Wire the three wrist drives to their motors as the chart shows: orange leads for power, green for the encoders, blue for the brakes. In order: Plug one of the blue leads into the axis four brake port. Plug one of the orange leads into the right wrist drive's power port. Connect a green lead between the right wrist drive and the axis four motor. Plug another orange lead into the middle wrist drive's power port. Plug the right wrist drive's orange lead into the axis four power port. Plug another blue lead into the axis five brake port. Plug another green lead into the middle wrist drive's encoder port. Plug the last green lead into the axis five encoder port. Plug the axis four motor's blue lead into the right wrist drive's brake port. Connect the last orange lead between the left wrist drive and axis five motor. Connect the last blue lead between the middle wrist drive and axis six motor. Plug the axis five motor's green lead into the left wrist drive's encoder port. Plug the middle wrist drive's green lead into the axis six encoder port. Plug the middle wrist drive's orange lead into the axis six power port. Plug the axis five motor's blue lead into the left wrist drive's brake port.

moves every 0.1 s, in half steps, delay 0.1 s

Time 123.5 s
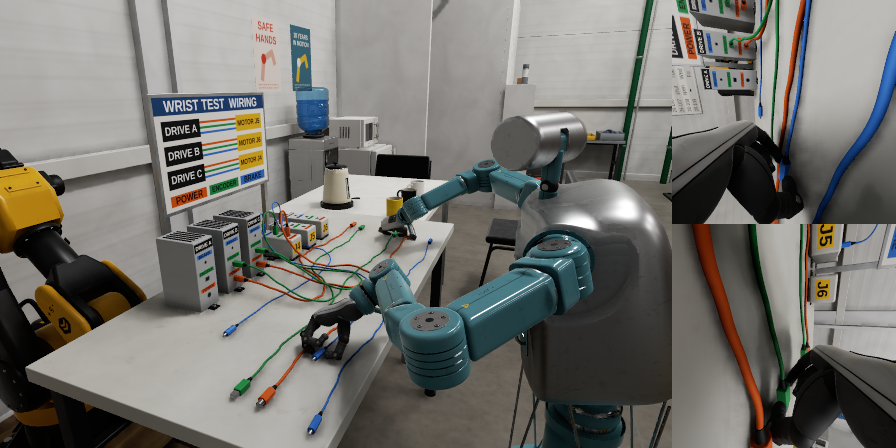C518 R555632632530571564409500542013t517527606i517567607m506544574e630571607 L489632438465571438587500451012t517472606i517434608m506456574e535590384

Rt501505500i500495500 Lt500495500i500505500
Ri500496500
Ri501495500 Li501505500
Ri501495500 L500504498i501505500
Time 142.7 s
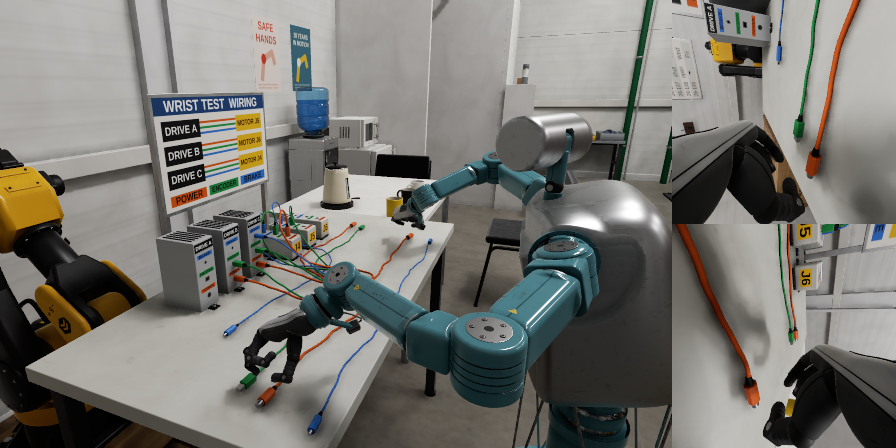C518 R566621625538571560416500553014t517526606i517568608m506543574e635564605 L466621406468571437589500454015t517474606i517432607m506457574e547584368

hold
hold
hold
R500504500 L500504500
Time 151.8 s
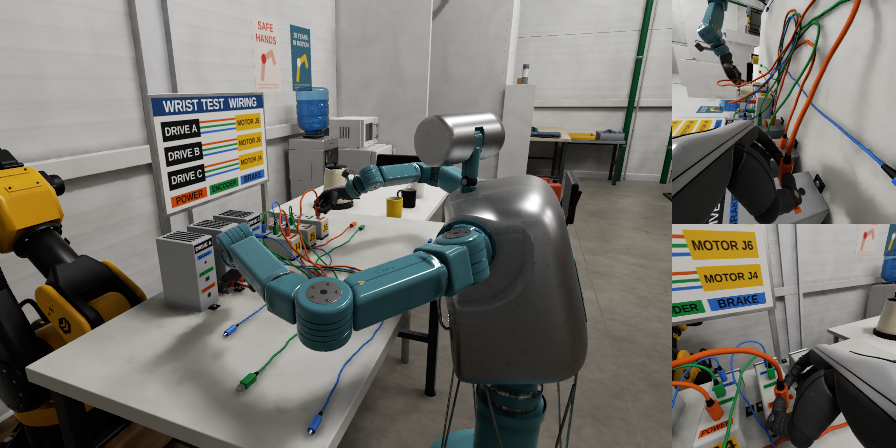C518 R483601603433566467456500590005t518532607i519560609m506544563e594573625 L430614491440576525461500408006t518468607i518440609m506455562e493587406

R502504511 L493504505
hold
hold
hold
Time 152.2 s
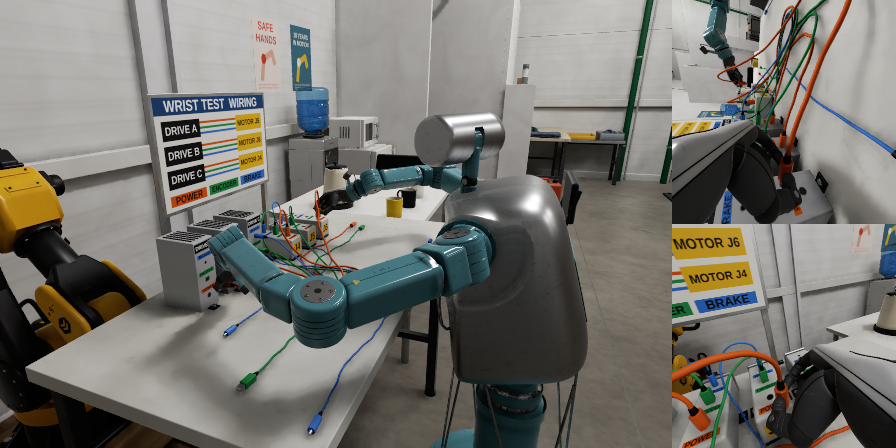C518 R483602605432565467456500590005t518532607i519560609m506544563e595573625 L428615492441576527460501409006t518468607i518440609m506455562e492587407

hold
hold
R500500500
hold
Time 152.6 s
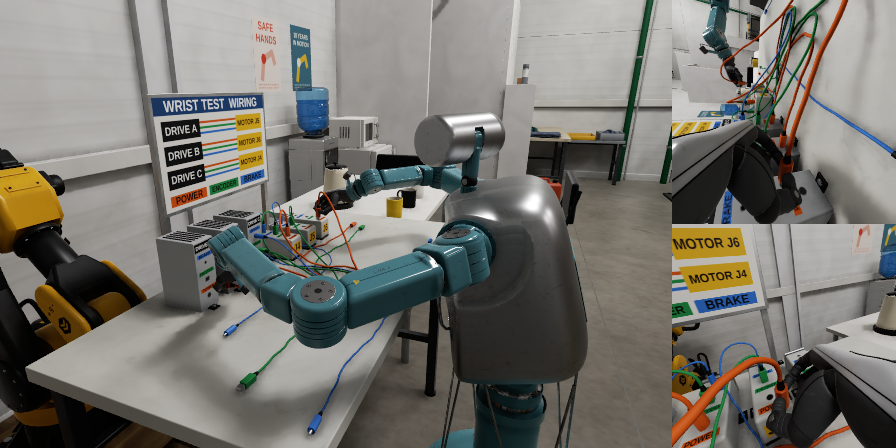C518 R483602605432565467456500590005t518532607i519560609m506544563e595573625 L428615492441576527460501409006t518468607i518440609m506455562e492587407

R500500498 L502498498
hold
L500500498
Lt499482489i504519488
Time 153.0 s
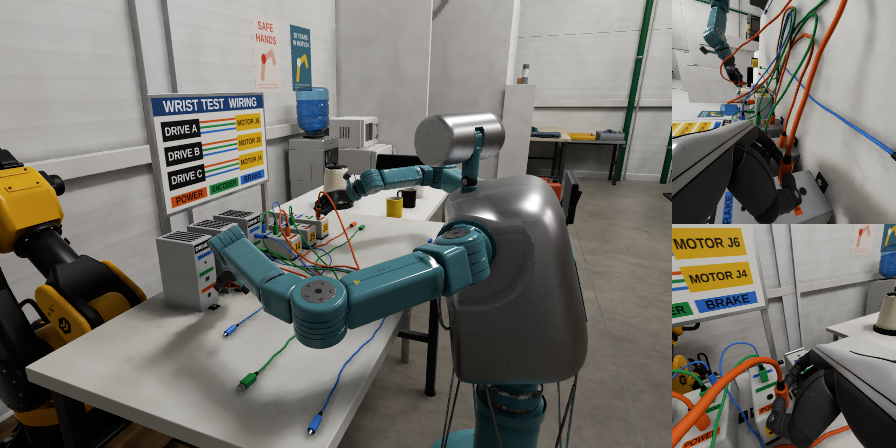C518 R483602605432565467456500590005t518532607i519560609m506544563e595573625 L429615492441576527460501409006t518468607i518440609m506455562e492587407

hold
hold
hold
hold
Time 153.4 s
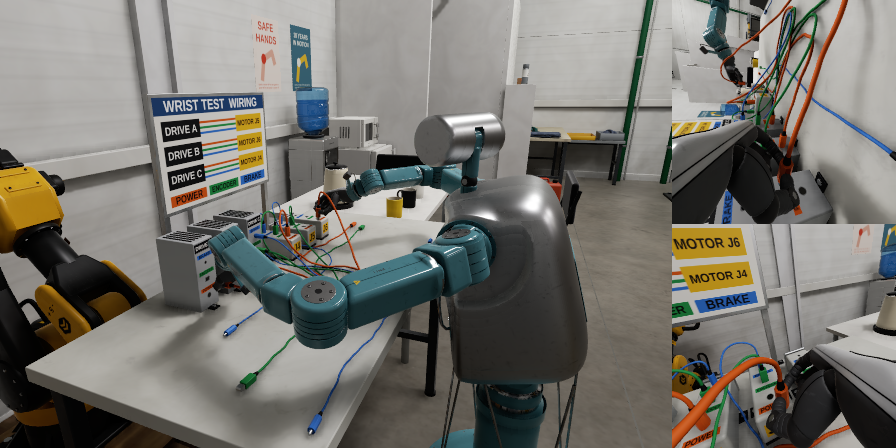C518 R483602605432565467456500590005t518532607i519560609m506544563e595573625 L429615492441576527460501408005t515467606i518440609m506455562e492587407

hold
Lt504484490i504520486
hold
hold
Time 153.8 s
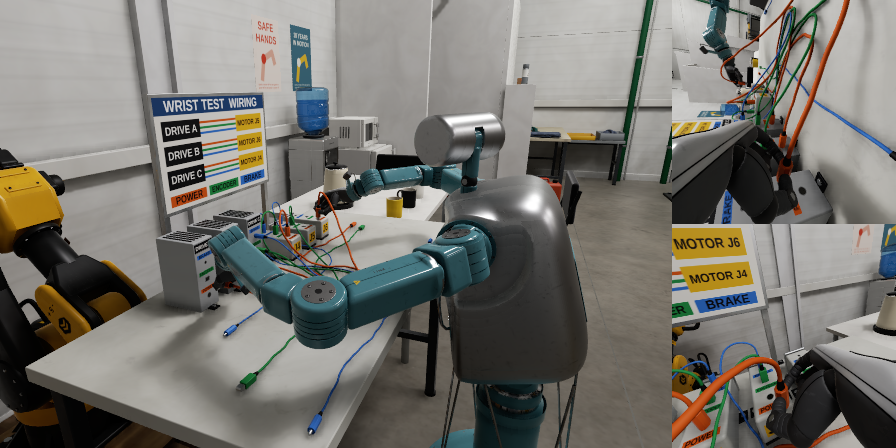C518 R483602605432565467456500590005t518532607i519560609m506544563e595573625 L429615492441576527460501408005t514467606i518439610m506455562e492587407

hold
hold
R489502502 L498512502498498500500
R476504505500500498500e479492495 L493526503
